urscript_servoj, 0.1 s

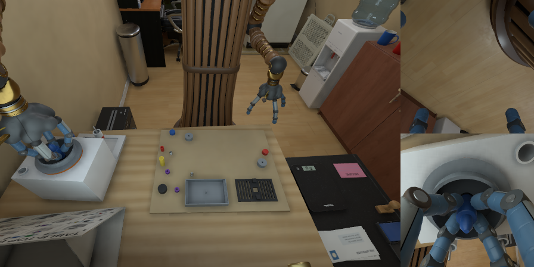R joints 65 94 -112 85 97 -68 165, 683 -552 983, 0 0 -100, -84 -55 0, 21, tips 0 -21 178, 20 0 178, 0 20 178, -21 0 178. L joints 0 -46 9 137 0 -91 95, 201 322 752, 0 11 -99, 20 -97 -10, 195, tips 0 110 179, 110 0 179, 0 -110 179, -110 0 179. Torso joints 423. Base. Camera 1036 -111 1492, -65 4 -76, 1 100 4
servoj([1.1381, 1.6432, -1.9607, 1.4876, 1.6855, -1.1886, 2.8743]) # right
rq_move(227) # right
set_thumb([0.000, -0.021, 0.178]) # right
set_index([0.020, 0.000, 0.178]) # right
set_middle([0.000, 0.020, 0.178]) # right
set_ring([-0.021, 0.000, 0.178]) # right
servoj([0.0061, -0.7985, 0.1510, 2.3995, 0.0041, -1.5954, 1.6649]) # left
rq_move(0) # left
set_thumb([0.000, 0.110, 0.179]) # left
set_index([0.110, 0.000, 0.179]) # left
set_middle([0.000, -0.110, 0.179]) # left
set_ring([-0.110, 0.000, 0.179]) # left
set_torso([0.423])
set_base([0.000, 0.000, 0.0000])

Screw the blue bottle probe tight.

servoj([1.1383, 1.6428, -1.9561, 1.4899, 1.6806, -1.1950, 2.8174]) # right
rq_move(229) # right
set_thumb([0.000, -0.022, 0.178]) # right
set_index([0.021, 0.000, 0.178]) # right
set_middle([0.001, 0.020, 0.178]) # right
set_ring([-0.021, 0.000, 0.179]) # right
set_base([0.000, 0.000, 0.0006])
